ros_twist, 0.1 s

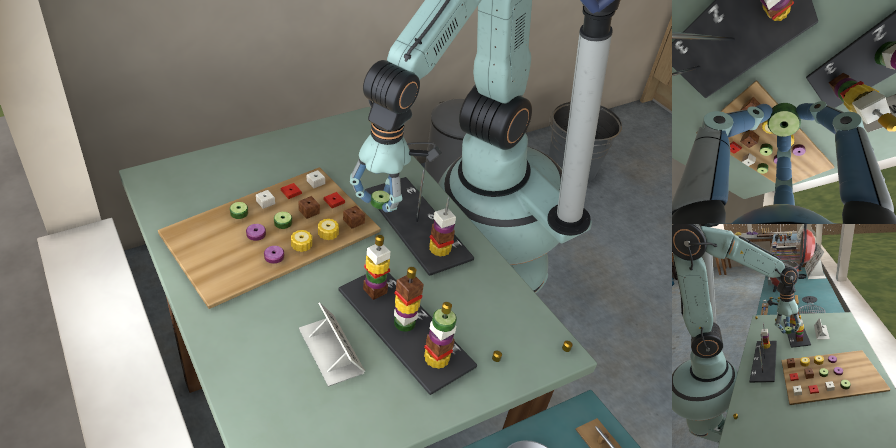R 297 106 155, 0 -1 -100, 87 50 0, 33, tips 0 -24 146, 21 12 146, -21 12 146. Base. Camera 834 995 1054, -32 -65 -69, -90 43 2

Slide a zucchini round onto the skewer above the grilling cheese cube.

twist: {linear: {x: -0.215, y: 0.100, z: 0.069}, angular: {x: 0.00, y: 0.00, z: 0.00}}
gripper: {position: 0.018}
thumb: {thumb_x: 0.000, thumb_y: 0.000, thumb_z: 0.000}
index: {index_x: 0.000, index_y: 0.000, index_z: 0.000}
middle: {middle_x: 0.000, middle_y: 0.000, middle_z: 0.000}
cmd_vel: {linear: {x: 0.000, y: 0.000}, angular: {z: 0.00}}
